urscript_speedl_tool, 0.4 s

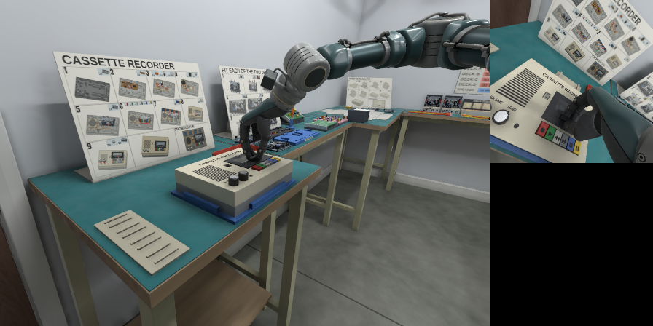R 29 175 549, 0 100 -4, -78 3 62, 5, tips 14 36 124, 24 56 125, 6 57 125, -10 43 56, -22 42 51. Base. Camera 253, 1 34 94, 100 -3 0

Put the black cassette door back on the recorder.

speedl(in_tool([0.000, 0.000, -0.002, 0.00, 0.00, 0.00]), a=5)
rq_move(225)
set_thumb([-0.007, -0.045, 0.013])
set_index([0.002, 0.029, 0.008])
set_middle([0.001, 0.022, 0.008])
set_ring([0.000, 0.000, 0.000])
set_little([0.000, 0.000, 0.000])
set_base([0.000, 0.000, 0.000])
